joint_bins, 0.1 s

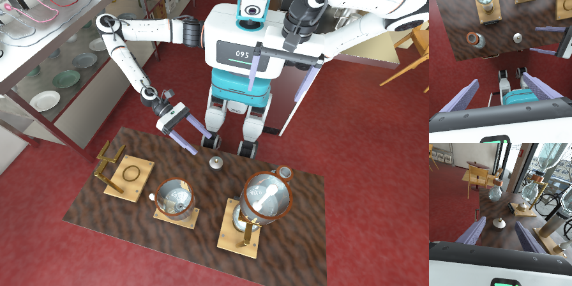R joints 110 61 -128 119 -7 15 -99, 461 -63 97, 30 87 -38, 95 -27 14, 85. L joints 153 30 -112 94 143 -100 59, 348 135 318, 0 0 -100, 0 -100 0, 128. Torso joints 279. Base. Camera 806 80 721, -50 -13 -86, -29 96 2

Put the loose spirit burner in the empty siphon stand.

134 119 119 140 135 98 140 169 128 128 128 128 128 128 128 255 128 128 128 128
